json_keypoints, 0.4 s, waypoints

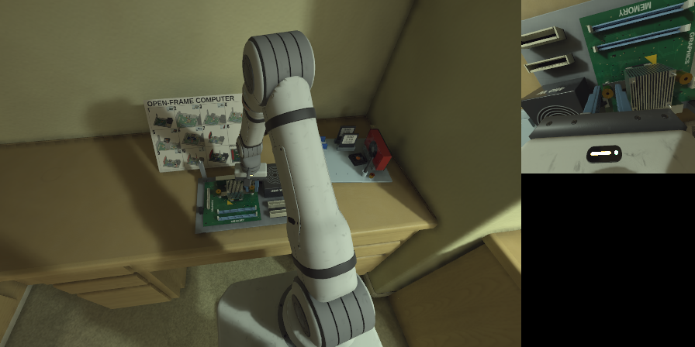R 522 71 55, -1 0 -100, 18 98 -1, 26. Camera -1 136 778, 63 -12 -77, -19 -98 0
{"arm": {"points": [523.5, 71.8, 174.6, 518.4, 48.8, 54.8, 526.6, 93.8, 54.5]}}

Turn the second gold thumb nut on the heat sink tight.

{"arm": {"points": [523.2, 69.9, 174.4, 519.3, 53.3, 54.4, 525.5, 87.4, 54.5]}}
